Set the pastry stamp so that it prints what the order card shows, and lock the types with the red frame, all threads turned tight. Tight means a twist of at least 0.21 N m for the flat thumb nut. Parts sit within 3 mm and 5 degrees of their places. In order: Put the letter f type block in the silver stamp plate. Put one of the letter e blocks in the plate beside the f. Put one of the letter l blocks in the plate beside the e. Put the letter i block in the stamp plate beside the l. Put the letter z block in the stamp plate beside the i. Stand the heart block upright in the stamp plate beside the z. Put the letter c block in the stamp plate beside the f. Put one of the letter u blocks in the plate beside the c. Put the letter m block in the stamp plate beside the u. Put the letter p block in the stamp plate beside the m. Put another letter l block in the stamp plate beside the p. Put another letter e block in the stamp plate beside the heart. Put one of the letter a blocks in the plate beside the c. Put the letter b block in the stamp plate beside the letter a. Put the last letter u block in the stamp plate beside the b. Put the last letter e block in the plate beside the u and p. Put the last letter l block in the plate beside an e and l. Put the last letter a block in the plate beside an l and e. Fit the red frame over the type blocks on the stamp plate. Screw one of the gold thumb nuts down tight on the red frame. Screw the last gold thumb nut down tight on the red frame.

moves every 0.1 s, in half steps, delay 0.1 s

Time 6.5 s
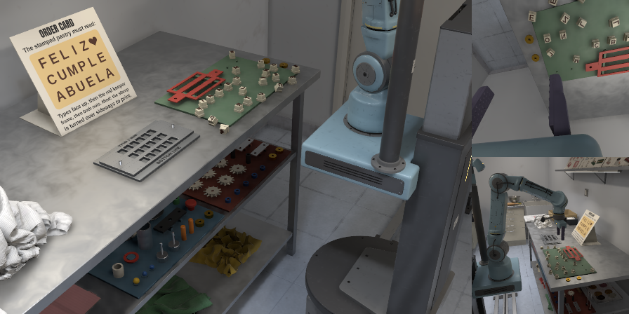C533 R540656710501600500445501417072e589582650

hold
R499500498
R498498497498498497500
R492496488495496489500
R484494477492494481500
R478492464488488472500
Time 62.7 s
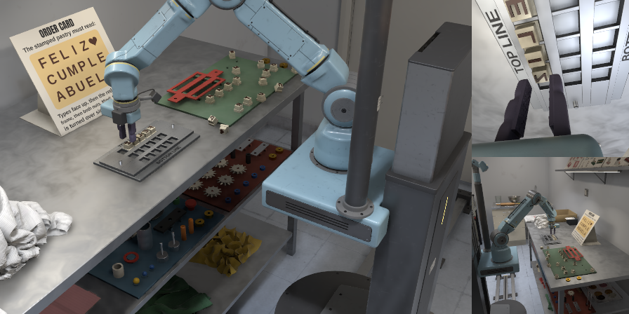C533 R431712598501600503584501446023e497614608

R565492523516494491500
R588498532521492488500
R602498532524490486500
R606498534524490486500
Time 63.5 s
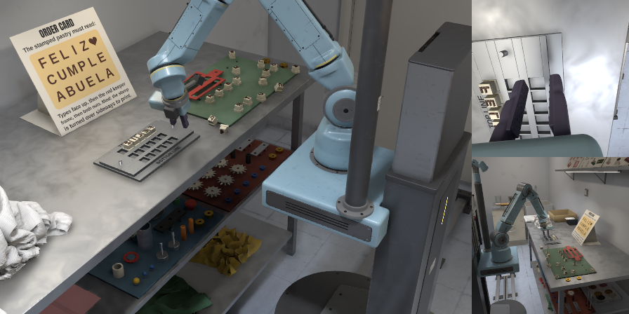C533 R471710611516592535590501457027e514598599

R595502529523492484500
R580508525518494488500
R553516517513496491500
R531524510507498493500
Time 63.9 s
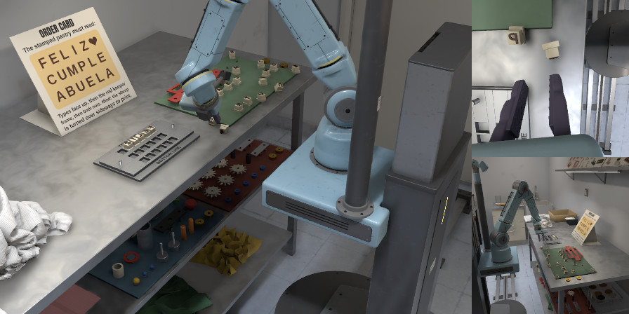C533 R490711617523584549592497462027e516596596

R512526504
R504520502
hold
hold
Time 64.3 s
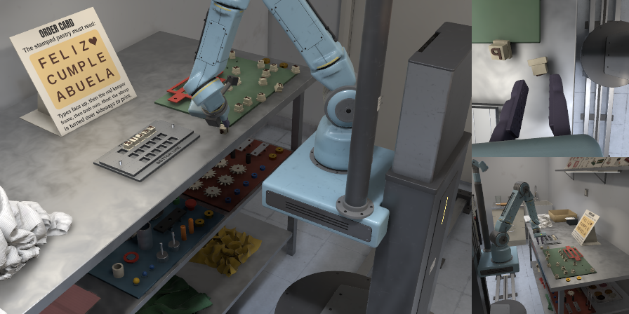C533 R492715618525583551592496462027e513599596

hold
R500506500504498502500
R499514503505496504500
R503518508
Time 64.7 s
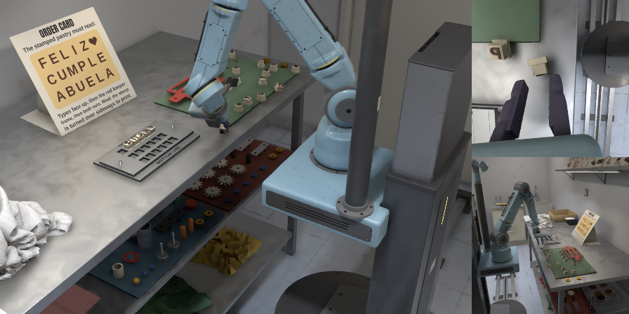C533 R492717618523582553593498464027e511600595

R506522513501498502500
R505522514
R501518512501500502496
R500512510
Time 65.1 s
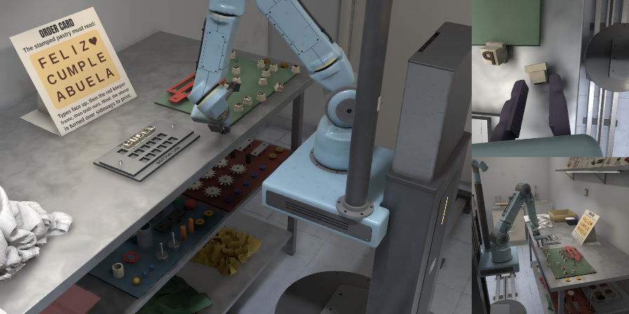C533 R493721620522582553593499464027e508602595

R497506507
hold
hold
R500500500500500500487
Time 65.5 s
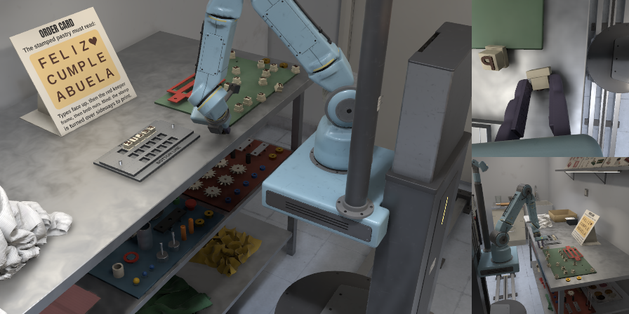C533 R493722621521582554593499464023e507603595

hold
hold
hold
hold
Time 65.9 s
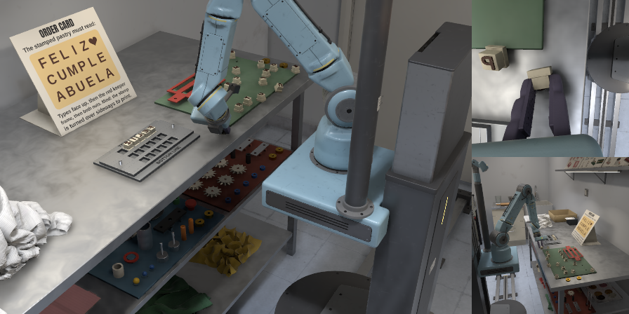C533 R493722621521582554593499464017e507603595

hold
R500488500
R500474500
R501460502
R499450506498504504500
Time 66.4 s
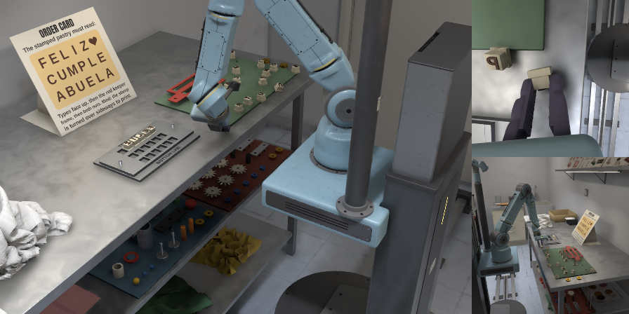C533 R493718621521582554593499464017e512599596

R495452513492512517500
R494460526488520532500
R491476543478532549500
R486490553470542559500
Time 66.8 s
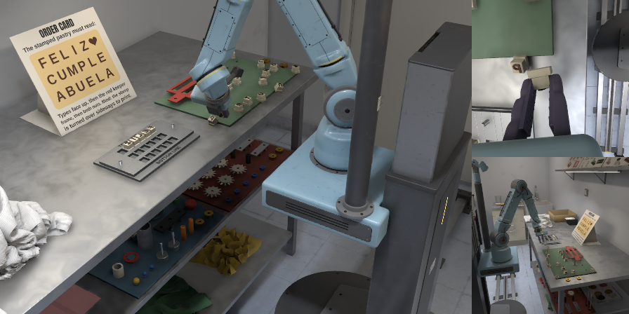C533 R492708627509590543585516450017e526591600

R486498551470540552500
R491500536476530539500
R492500530478526532500
R493500532477526530500
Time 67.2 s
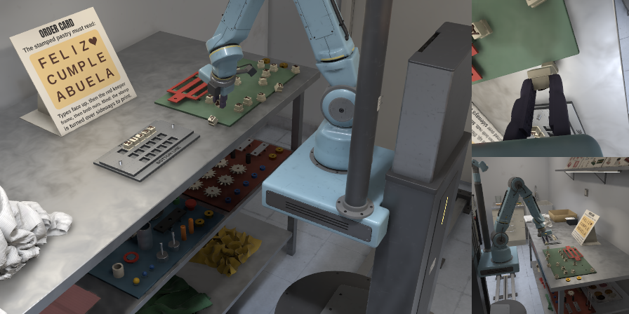C533 R489708636487596525561528426017e534589608

R493502529479524526500
R494502523480520521500
R495500518482516517500
R495498521481516515500
